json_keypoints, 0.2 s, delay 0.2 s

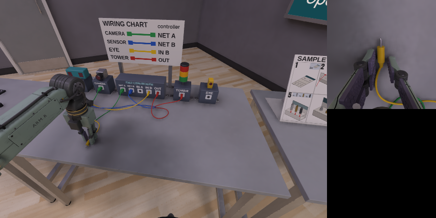R 601 340 19, 0 7 -100, 1 100 7, 21. Base. Camera 240 7 505, 76 6 -65, 8 -100 0
{"arm": {"points": [600.9, 331.9, 139.1, 601.0, 319.9, 18.0, 601.3, 360.9, 20.9]}, "base": [0.0, 0.0, 0.000]}

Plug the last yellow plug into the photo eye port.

{"arm": {"points": [600.8, 331.8, 139.2, 601.0, 330.3, 18.8, 601.3, 350.4, 20.3]}}
